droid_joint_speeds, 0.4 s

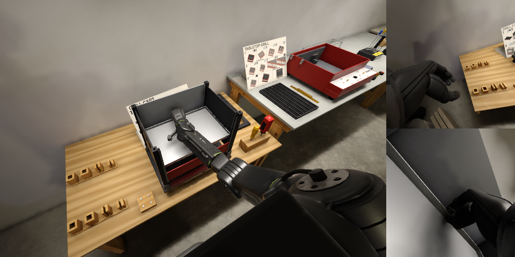R joints 28 10 -16 57 -50 -22 57, 701 -262 269, 56 -27 -78, 81 0 58, 0, tips 9 34 102, 18 46 106, 2 46 109, -12 49 105, -23 40 92. L joints -40 53 51 123 74 -67 24, 373 440 458, 9 -34 -94, -97 -25 0, 23, tips 13 -21 104, 18 -57 105, 3 -56 105, -10 -58 102, -23 -59 92. Torso joints 858. Base. Head -29 49. Camera 121 -37 885, 57 -32 -75, -49 -87 0

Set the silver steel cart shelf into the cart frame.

[-0.08, 0.14, -0.11, 0.36, 0.41, -0.22, -0.28, 0.81, 0.005, -0.021, 0.005, -0.001, 0.023, 0.000, 0.000, 0.037, -0.001, 0.002, 0.021, -0.003, 0.000, 0.026, 0.000, -0.01, -0.01, 0.01, 0.01, 0.00, 0.00, -0.01, 0.72, 0.000, 0.000, 0.000, 0.000, 0.000, 0.000, 0.000, 0.000, 0.000, 0.000, 0.000, 0.000, 0.000, 0.000, 0.000, 0.000, 0.000, 0.000, 0.000, 0.00, 0.00]
